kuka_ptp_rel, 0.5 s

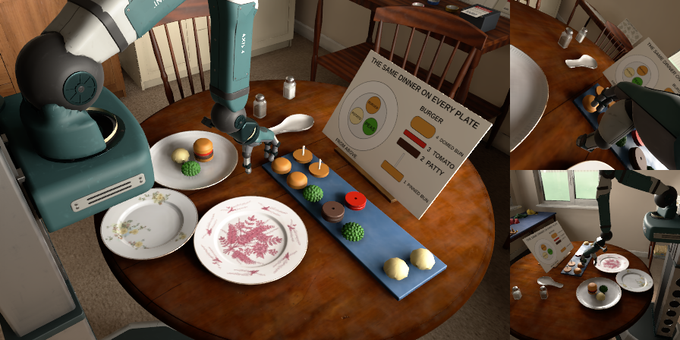R joints -11 60 125 -42 0, 479 96 83, 0 0 -100, 98 18 0, 62, tips 15 9 124, 24 85 125, 7 85 125. Torso joints 778. Base. Camera -37 -616 817, 44 62 -65, 82 -58 0

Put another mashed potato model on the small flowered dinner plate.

PTP_REL {A1 14.57, A2 0.60, A3 -5.19, A4 4.29, A5 0.29}
GRIP(62.4)
